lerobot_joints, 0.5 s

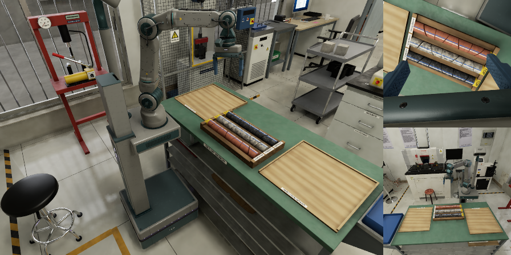R joints 47 1 2 88 -8 85 -74, 331 -317 458, -3 -17 -98, -49 86 -13, 110. Torso joints 558. Base. Camera -337 -1059 886, 42 68 -60, 84 -54 -1
{"j1.pos": 46.7, "j2.pos": 1.1, "j3.pos": 1.6, "j4.pos": 88.5, "j5.pos": -8.3, "j6.pos": 84.8, "j7.pos": -73.8, "grip.pos": 100, "t1.pos": 557.6, "forward.pos": 0.0, "left.pos": 0.0, "turn_left.pos": 0.0}

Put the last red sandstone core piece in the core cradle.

{"j1.pos": 46.6, "j2.pos": 1.2, "j3.pos": 1.7, "j4.pos": 86.8, "j5.pos": -8.3, "j6.pos": 86.7, "j7.pos": -73.4, "grip.pos": 100, "t1.pos": 557.6, "forward.pos": 0.0, "left.pos": 0.0, "turn_left.pos": 0.0}
